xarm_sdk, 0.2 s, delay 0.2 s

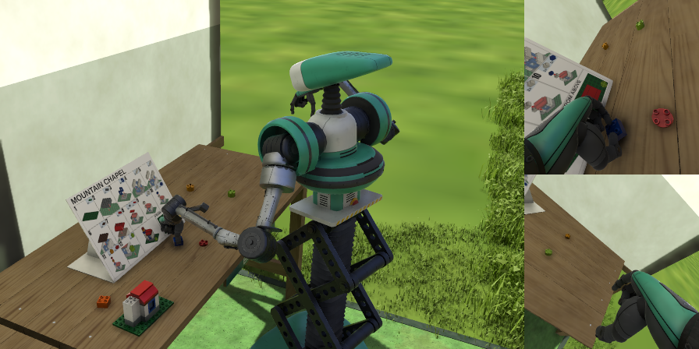R 441 -349 1093, 0 0 -100, 92 39 0, 49, tips 15 3 124, 15 91 125, 7 44 74, -10 40 66, -22 39 59. L 369 386 797, 0 0 -100, -87 49 0, 7, tips 18 -31 106, 18 -63 108, 7 -43 70, -10 -40 62, -21 -39 56. Base. Camera -912 1282 1798, 63 -65 -43, -71 -71 3
right.set_servo_cartesian([440.5, -348.8, 1092.6, 179.9, -0.1, 113.1])
right.set_gripper_position(432)
right.move_thumb(14.9, 3.5, 124.3)
right.move_index(14.8, 90.9, 124.9)
right.move_middle(6.6, 43.6, 74.1)
right.move_ring(-9.8, 40.4, 66.1)
right.move_little(-21.6, 38.7, 59.4)
left.set_servo_cartesian([369.2, 386.3, 796.8, -180.0, 0.0, -119.6])
left.set_gripper_position(63)
left.move_thumb(17.7, -30.9, 106.0)
left.move_index(17.8, -62.6, 107.8)
left.move_middle(6.7, -43.5, 70.0)
left.move_ring(-9.8, -40.2, 62.4)
left.move_little(-20.7, -39.5, 56.4)
base.move(0.0, 0.0, 0.0)

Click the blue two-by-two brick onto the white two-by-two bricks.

right.set_servo_cartesian([440.5, -348.7, 1092.8, 179.8, -0.1, 113.1])
right.set_gripper_position(433)
right.move_thumb(14.6, 3.7, 124.8)
right.move_index(14.8, 90.7, 124.9)
right.move_middle(6.6, 43.6, 74.2)
right.move_ring(-9.8, 40.5, 66.2)
right.move_little(-21.4, 38.4, 59.3)
left.set_servo_cartesian([350.2, 413.6, 868.6, -179.9, 0.1, -114.9])
left.set_gripper_position(0)
left.move_thumb(17.7, -37.7, 102.9)
left.move_index(19.8, -53.6, 103.8)
left.move_middle(6.7, -43.5, 65.5)
left.move_ring(-9.8, -40.6, 58.2)
left.move_little(-20.7, -39.7, 54.0)
base.move(0.2, -0.2, 0.0)
